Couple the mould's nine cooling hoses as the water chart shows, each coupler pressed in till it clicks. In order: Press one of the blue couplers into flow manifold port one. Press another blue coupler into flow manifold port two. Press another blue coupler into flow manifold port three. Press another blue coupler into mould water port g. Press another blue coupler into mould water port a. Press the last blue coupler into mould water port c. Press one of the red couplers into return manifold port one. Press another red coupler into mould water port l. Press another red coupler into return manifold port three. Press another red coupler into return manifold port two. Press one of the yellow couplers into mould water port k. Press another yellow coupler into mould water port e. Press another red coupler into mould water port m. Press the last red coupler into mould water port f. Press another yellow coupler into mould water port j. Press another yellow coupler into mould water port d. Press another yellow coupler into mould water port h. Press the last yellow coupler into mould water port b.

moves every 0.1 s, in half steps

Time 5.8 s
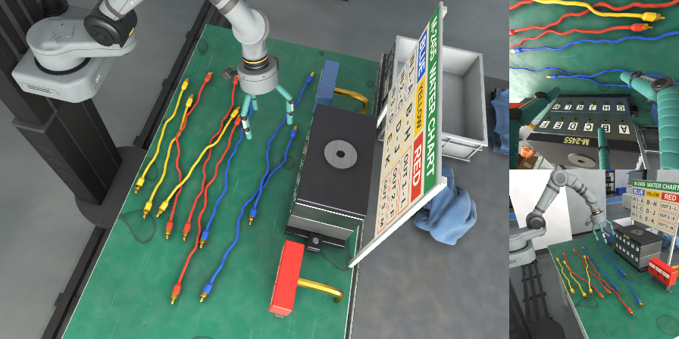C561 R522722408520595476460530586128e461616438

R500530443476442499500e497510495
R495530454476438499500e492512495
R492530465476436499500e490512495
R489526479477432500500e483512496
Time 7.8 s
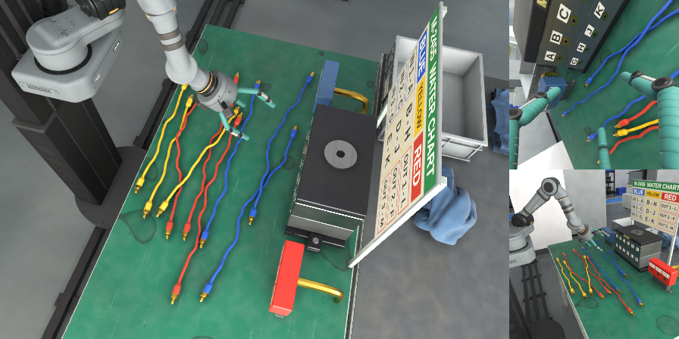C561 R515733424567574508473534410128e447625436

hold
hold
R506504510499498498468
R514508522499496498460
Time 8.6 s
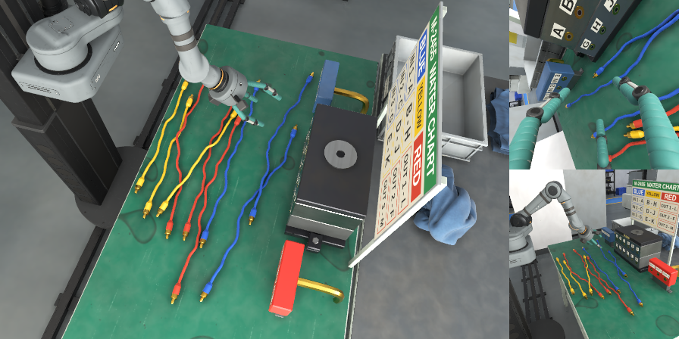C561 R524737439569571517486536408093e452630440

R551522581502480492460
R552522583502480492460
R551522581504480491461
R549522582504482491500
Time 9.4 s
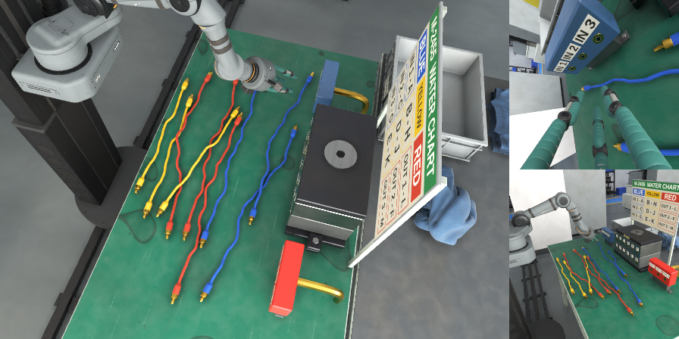C561 R545747475568561541518540410040e469648452

R545526571505482492500
R538526561503486493500
R527522542502490496500
R518514524502494496500
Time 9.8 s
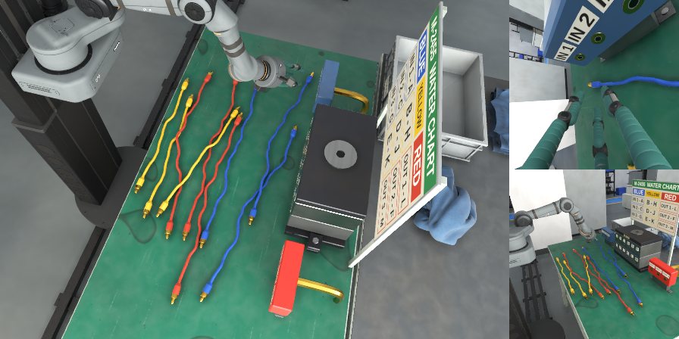C561 R552753487565558549529541413040e475658457

R509506511
hold
R500500500
hold
hold
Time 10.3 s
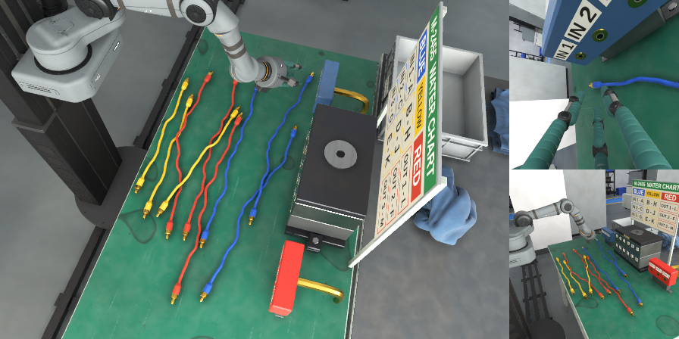C561 R553753487565557549529541414040e476660457

hold
R507502503
R516504507500498500500
R530510514
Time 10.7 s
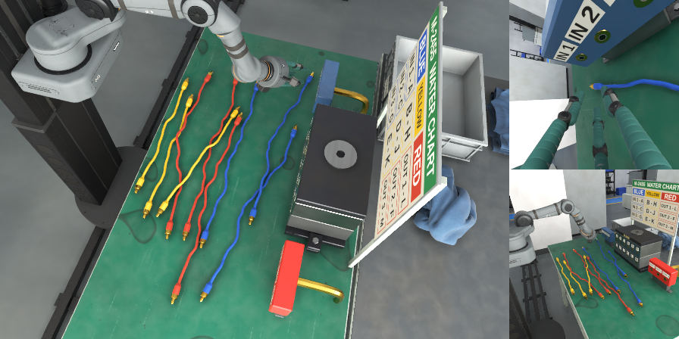C561 R556754488565557550530541414040e477661458

R539514521500498500500
R544518525500496500500
R543522523
R534526516
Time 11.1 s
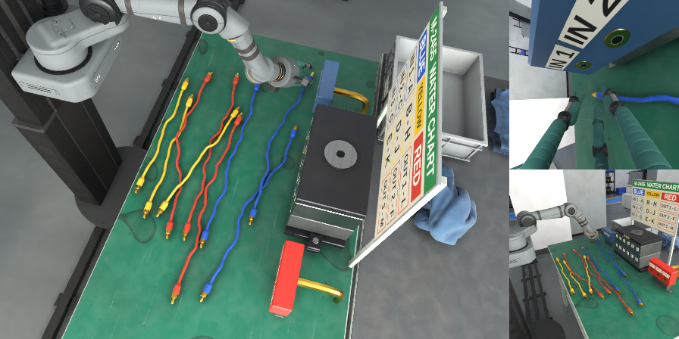C561 R565758493563557552532541415040e482668459

R522526512500500500500
R511524507
R505522504
R501516502
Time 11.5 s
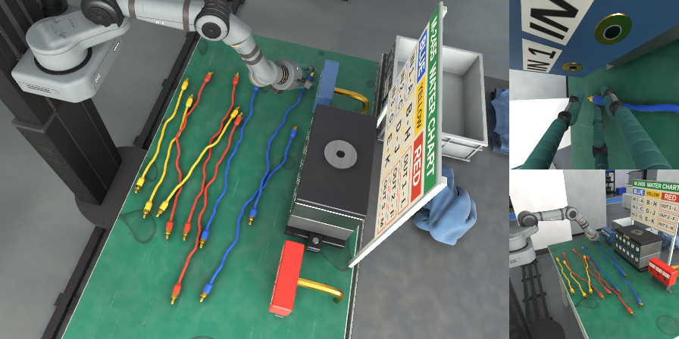C561 R567762495564557552532541415040e483674460

R501512502500500500490
R501512502500500500490
R501512502498500501490
R500510504498500501476
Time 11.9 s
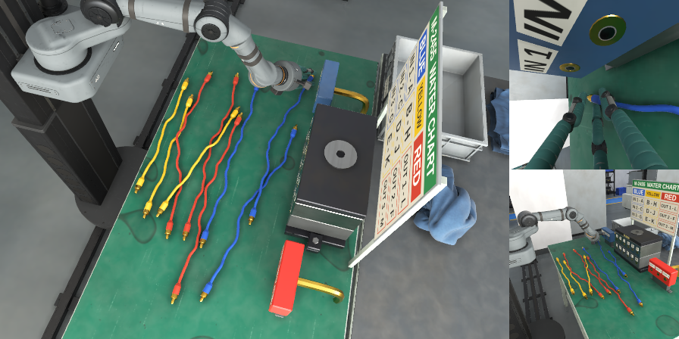C561 R567763494564557552533541415028e483675460

hold
hold
hold
hold
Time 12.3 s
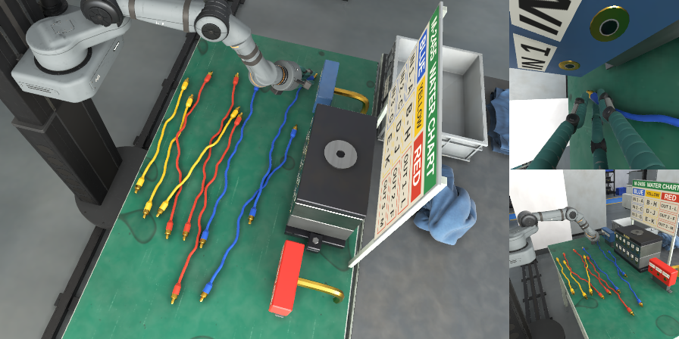C561 R567763495564557552533541415021e483675460

hold
hold
hold
hold
hold
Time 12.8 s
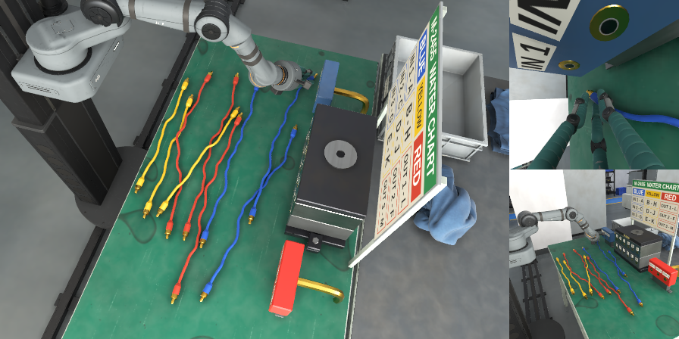C561 R567764495564557552533541415020e483676460

R500496500
R500484500
R497462499500504500500
R491446496501510502500
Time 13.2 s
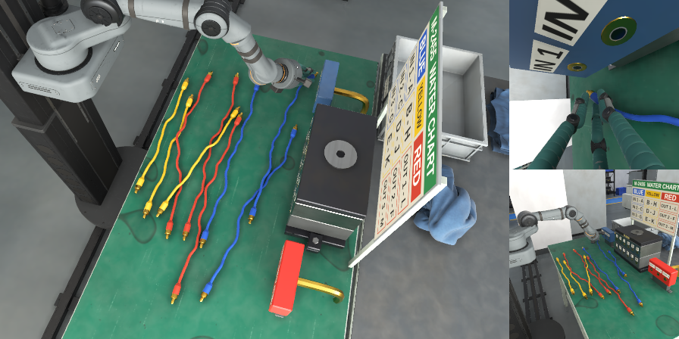C561 R567760495564557551531541414021e482671461

R485438495500518500500e464438530
R480442494500526500500
R474456493500534500500
R472470489500538500500
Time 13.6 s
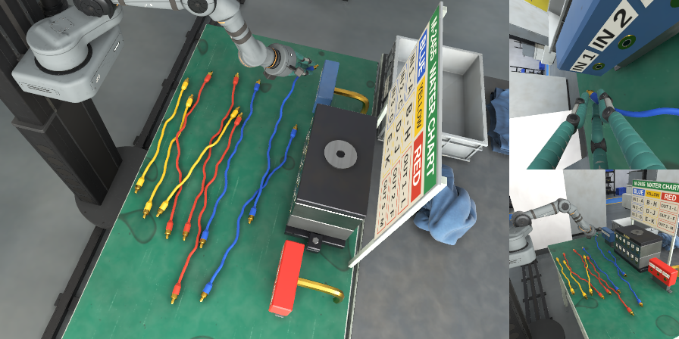C561 R563748493573557538515541410021e473659468

R469480489498538501500
R469484489498540501500
R469484489500542500500
R469484489500542500500
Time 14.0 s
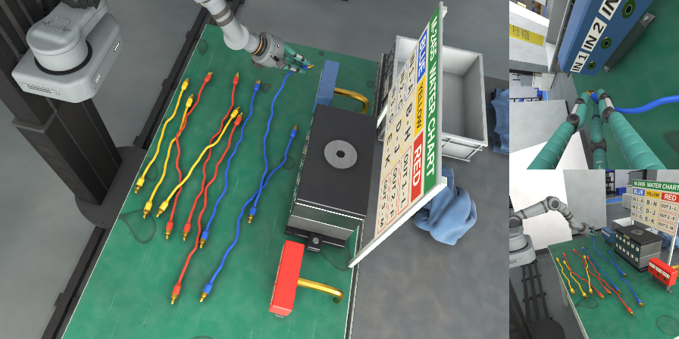C561 R556744490580557517489541410021e460656480

R469484489498540501500e446496553
R470486490498540501500e471484551
R475488490500538500500e491478546
R481492488498536501500e503476543
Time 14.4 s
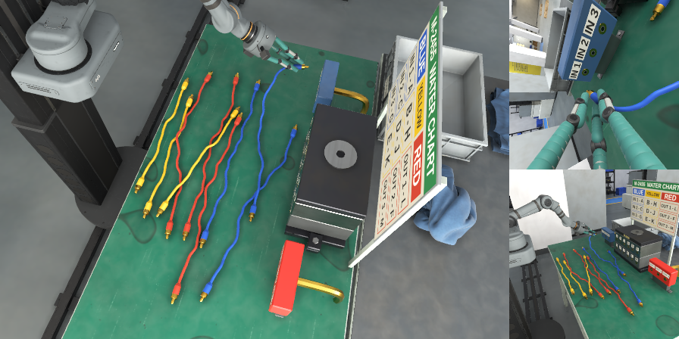C561 R550740488582557494465542416021e453653490

R498498485498528501500e514490529
R512504485498520501500e528502518
R529510486500510500500e534506502
R534514490e536510494
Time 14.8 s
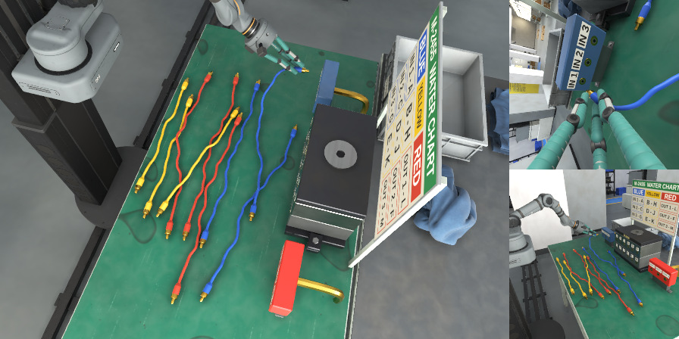C561 R552741485580557481452541422021e458652494

R529510494
R518506496
hold
R502500499
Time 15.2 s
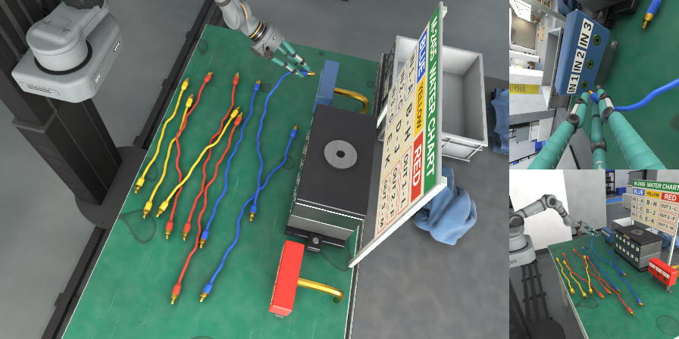C561 R557743484580557481452541422021e462654492

hold
hold
hold
hold
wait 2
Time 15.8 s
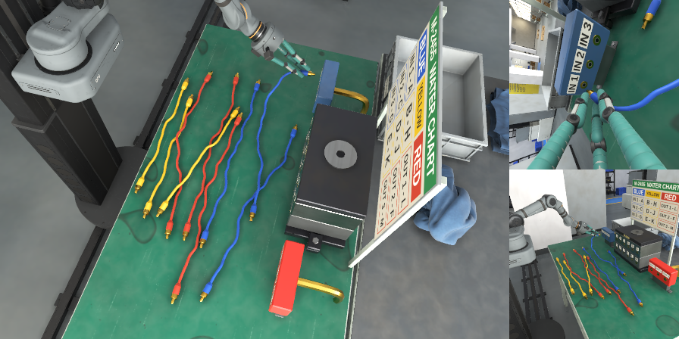C561 R557743484580557481452541422021e462654492

R504500500500504500500
R510498496500508500500e515494505
R515498493500510500500e522498505
R518500491500510500500e518500503
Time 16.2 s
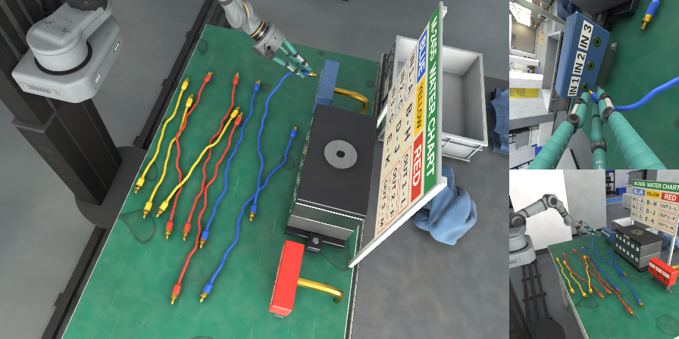C561 R558743483579557477449541425021e465654493

R517498494500506500500e519502500
R514498496e514498496
R512498497e513498494
R512500497e513500494
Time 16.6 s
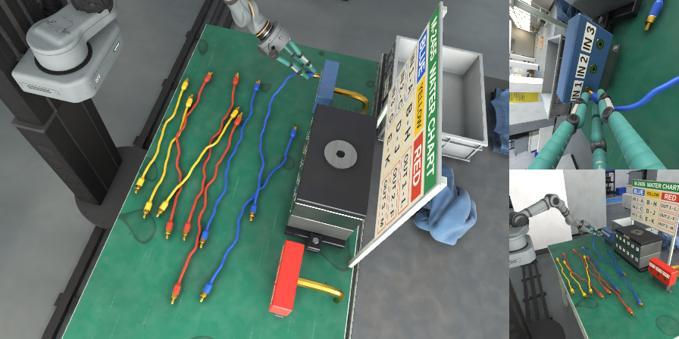C561 R562742482578558475447541426021e468654493

R510498496e511500495
R508498497e505500497
R508498497e505500497
hold
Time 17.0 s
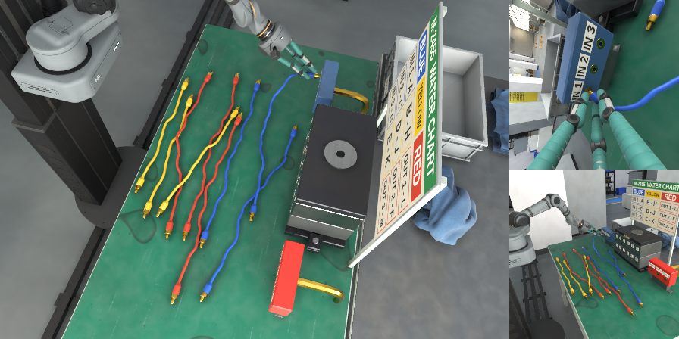C561 R562743482578558475446540426021e470654492

hold
hold
hold
R514496496501496497500
R520496494501492497500
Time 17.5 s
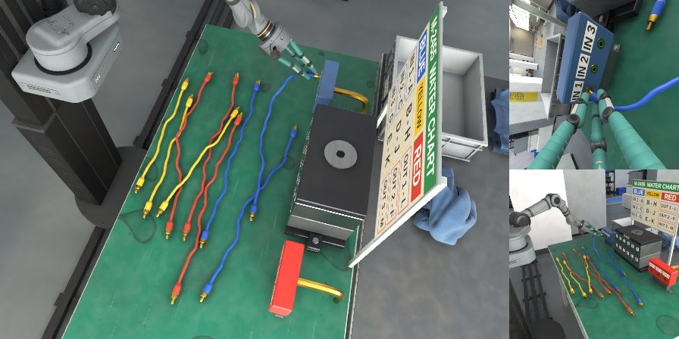C561 R563742482578558476447541426021e470654492

R525496494499490498500
R525496494499490498500e518496479
R529494494e515498483
R532494494
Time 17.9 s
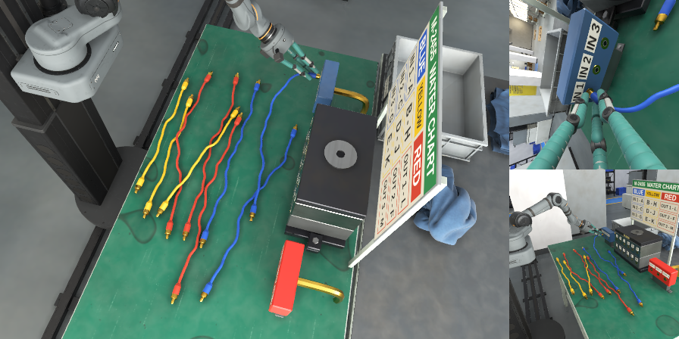C561 R564742481578559481451540423021e472652489

R528494496
R526490496
hold
hold
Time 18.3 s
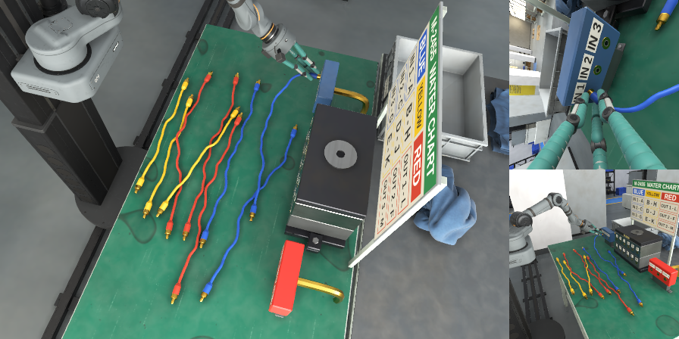C561 R565743481578560481450540423021e472652488

R518490498
R509494499
R503496501
R497496502
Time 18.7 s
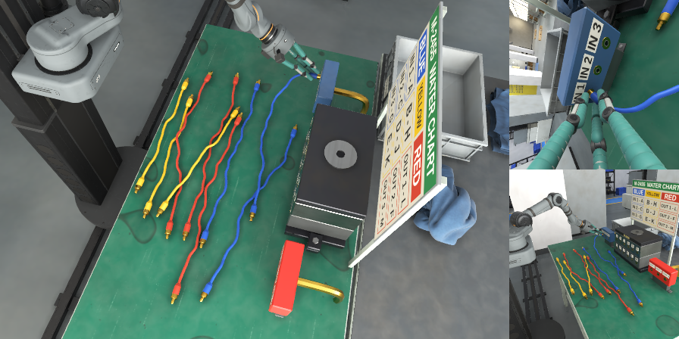C561 R565743481579559481451540423021e472652488

R495496503
hold
hold
hold
R495498503500500500515
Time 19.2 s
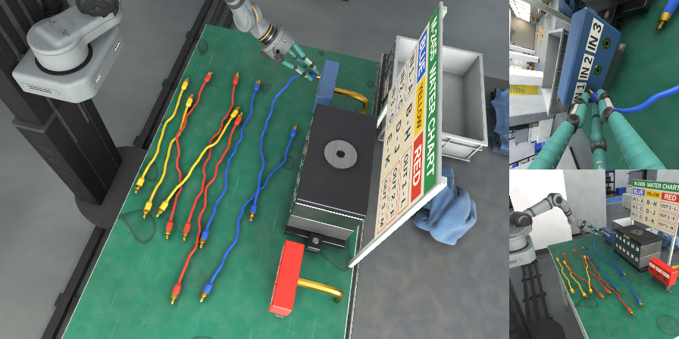C561 R565743481579558481452541422020e472653489

hold
hold
R499500498
hold
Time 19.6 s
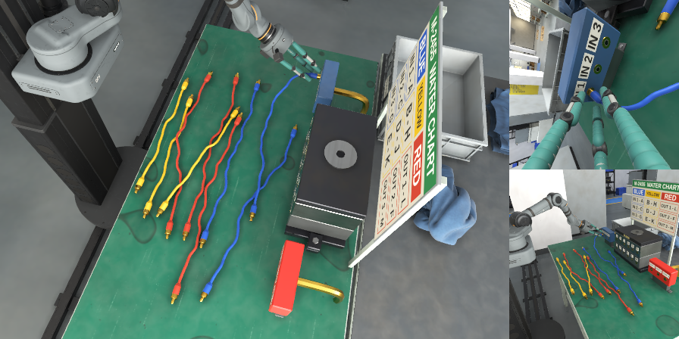C561 R564742481579558481452541422036e471652489

hold
R498498501
R494494501
R486484504
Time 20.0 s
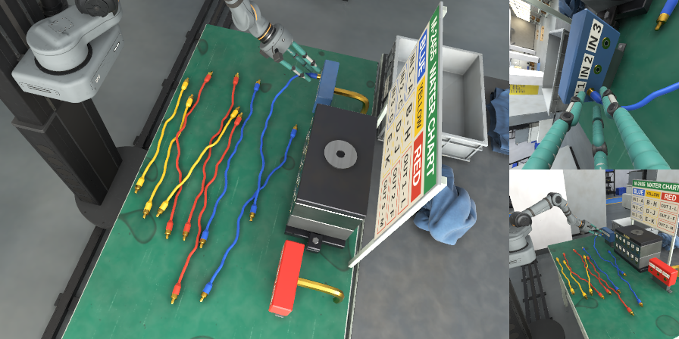C561 R564742481579558481452541422036e471651489

R474472507
R460464508500498500500
R453462508499496498500
R452468502499490498497
